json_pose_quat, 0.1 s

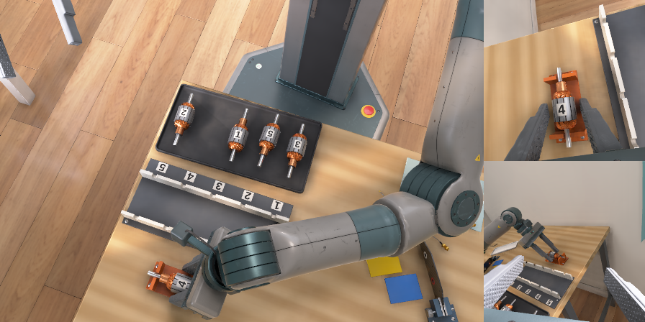R 515 -335 1060, 63 68 -36, 54 -73 -42, 128. L 716 4 833, 20 -38 -90, -98 -11 -18, 49. Camera 769 143 1719, -33 -16 -93, -43 90 0
{"right": {"position": [0.515, -0.335, 1.060], "rotation": [0.340, -0.812, -0.146, -0.452], "gripper": 0.128}, "left": {"position": [0.716, 0.004, 0.833], "rotation": [0.070, 0.715, -0.664, 0.208], "gripper": 0.049}}

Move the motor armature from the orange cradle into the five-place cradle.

{"left": {"position": [0.716, 0.003, 0.830], "rotation": [0.069, 0.715, -0.663, 0.209]}}
